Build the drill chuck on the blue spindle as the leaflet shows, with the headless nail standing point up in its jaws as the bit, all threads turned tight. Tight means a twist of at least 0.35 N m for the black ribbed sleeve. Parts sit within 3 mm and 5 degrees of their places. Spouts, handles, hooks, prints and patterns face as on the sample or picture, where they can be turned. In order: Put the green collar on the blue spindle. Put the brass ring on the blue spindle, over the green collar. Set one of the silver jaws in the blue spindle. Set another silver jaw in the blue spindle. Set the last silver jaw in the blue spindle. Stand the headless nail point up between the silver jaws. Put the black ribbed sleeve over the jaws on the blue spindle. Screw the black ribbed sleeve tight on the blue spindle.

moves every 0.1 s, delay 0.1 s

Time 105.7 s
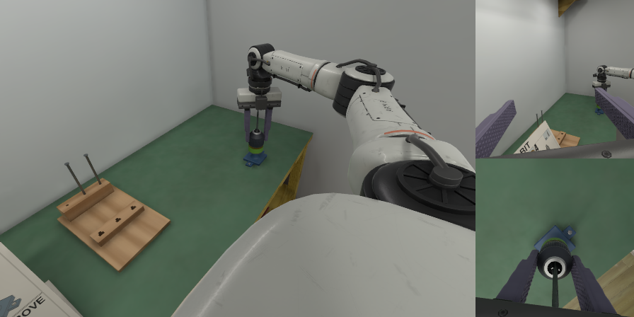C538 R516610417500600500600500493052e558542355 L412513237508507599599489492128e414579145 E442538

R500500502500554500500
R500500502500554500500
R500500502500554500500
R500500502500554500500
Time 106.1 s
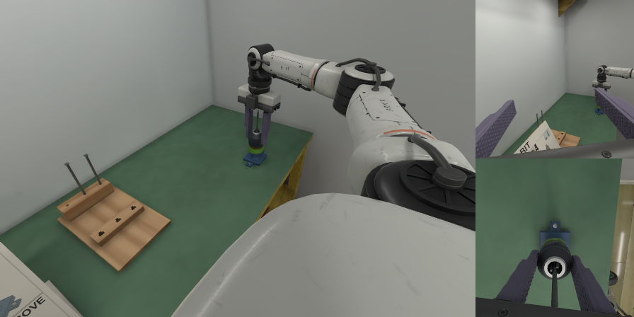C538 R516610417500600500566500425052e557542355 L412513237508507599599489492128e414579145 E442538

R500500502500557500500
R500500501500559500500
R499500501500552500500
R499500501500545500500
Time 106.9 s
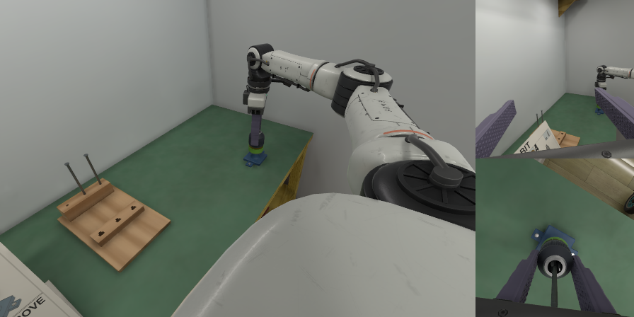C538 R515610417500600500482500402051e557543355 L412513237508507599599489492128e414579145 E442538

hold
hold
hold
R502500501500506500520
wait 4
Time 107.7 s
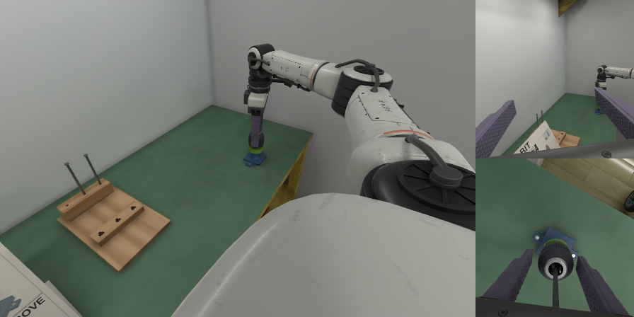C538 R516610417500600500478500402071e557543355 L412513237508507599599489492128e414579145 E442538

R499500499500502500500
R499495499500499500500
R500486500500494500500
R500475500500489500500
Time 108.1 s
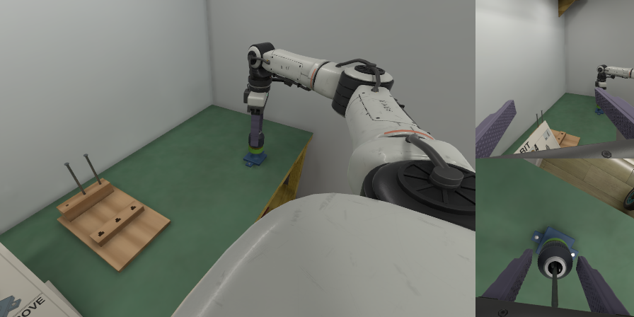C538 R516607417500600500481500402071e557542355 L412513237508507599599489492128e414579145 E442538

R500466500500485500500
R499460500500482500540
R499459500500481499540e492486502 Le500500499
R495459500502480499540
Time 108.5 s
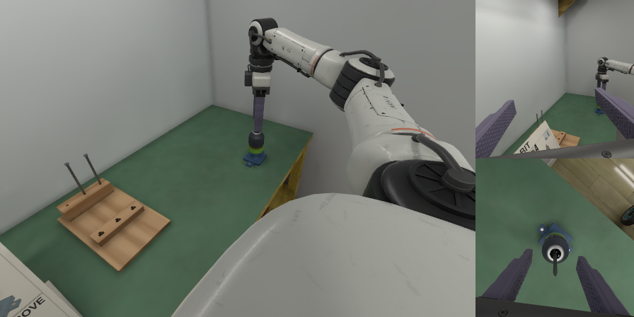C538 R516591417500600500507500400071e555538355 L412513237508507599599489492128e414579145 E442538

R488459499505479500540
R480463499508478500540
R471468499511479499535
R464474499514481499500
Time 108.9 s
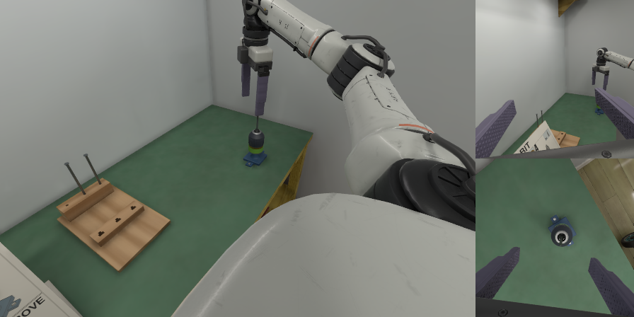C538 R507574417499599512538511408128e553534355 L412513237508507599599489492128e414578145 E442538

R461480499516482499500
R465486499514486499500
R473492499510491499500
R483496500506495500500
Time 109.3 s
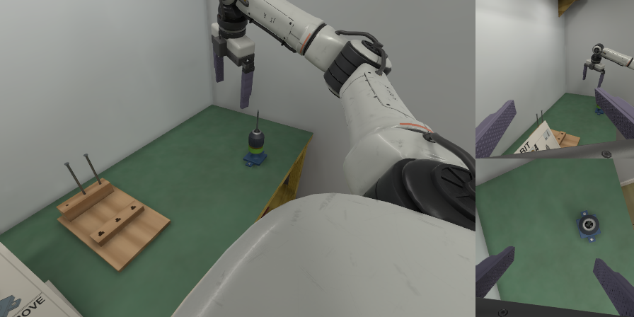C538 R492567416496595531557528423127e552533356 L412513237508507599599489492128e414578145 E442538

R493499500503498500500
hold
R500500500
hold
R500500500
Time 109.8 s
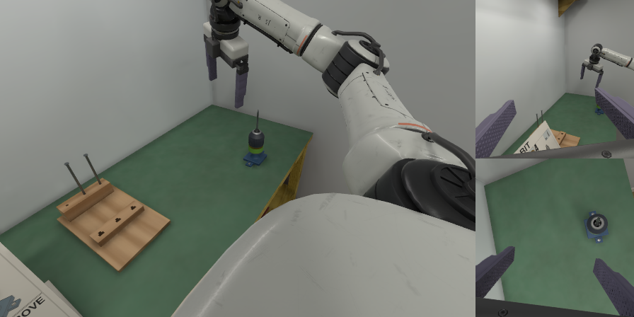C538 R490567416495594534558530425127e551533356 L412513237508507599599489492128e414578145 E442538

hold
hold
hold
hold
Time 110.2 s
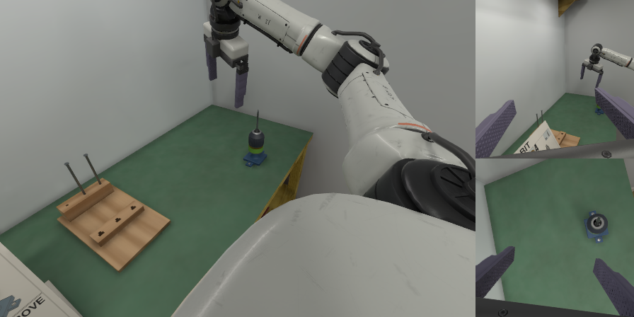C538 R490567416495594534558530425127e551533356 L412513237508507599599489492128e414578145 E442538

hold
hold
hold
hold
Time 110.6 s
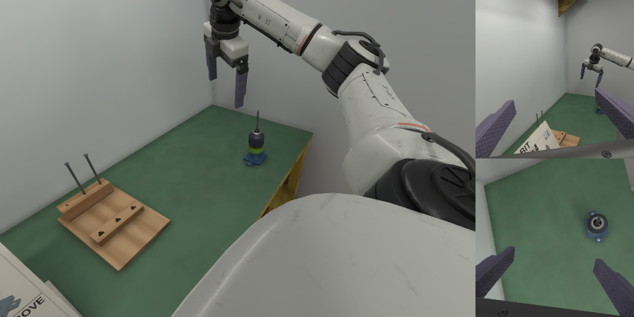C538 R490567416495594534558530425127e551533356 L412513237508507599599489492128e414578145 E442538

done
